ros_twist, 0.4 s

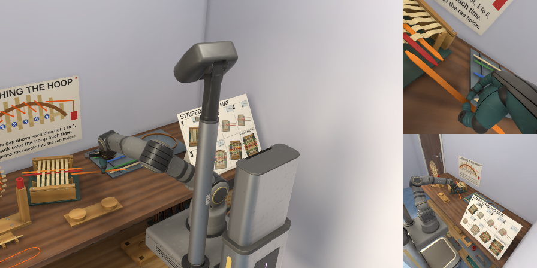R 503 158 55, -2 7 -100, 88 -46 -5, 0, tips 15 29 90, 16 47 92, 5 35 53. Base. Camera -763 869 990, 64 -62 -46, -67 -74 8

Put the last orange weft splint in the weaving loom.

twist: {linear: {x: 0.016, y: 0.031, z: 0.004}, angular: {x: 0.00, y: 0.00, z: 0.00}}
gripper: {position: 0.000}
thumb: {thumb_x: 0.000, thumb_y: 0.000, thumb_z: 0.000}
index: {index_x: 0.000, index_y: 0.000, index_z: 0.000}
middle: {middle_x: 0.000, middle_y: 0.000, middle_z: 0.000}
cmd_vel: {linear: {x: 0.000, y: 0.000}, angular: {z: 0.000}}
